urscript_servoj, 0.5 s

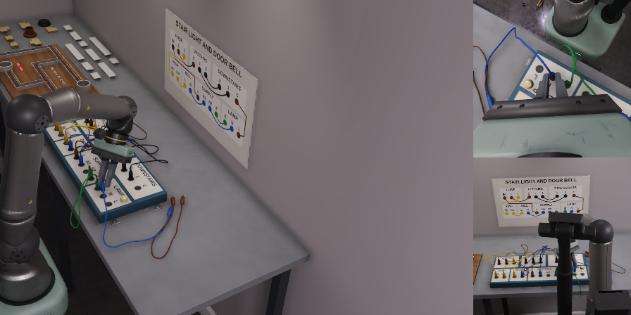R joints 14 7 38 114 -9 93 173, 323 79 83, -44 -30 -85, -56 83 0, 12. Torso joints 341. Base. Camera -151 -1177 1168, 49 64 -59, 83 -55 9
servoj([0.2442, 0.1241, 0.6575, 1.9839, -0.1651, 1.6170, 3.0173])
rq_move(228)
set_torso([0.341])
set_base([0.000, 0.000, 0.0000])

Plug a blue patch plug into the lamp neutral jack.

servoj([0.0752, 0.1353, 0.4779, 2.0150, -0.1592, 1.5629, 3.0092])
rq_move(255)
set_base([0.000, 0.000, -0.0001])
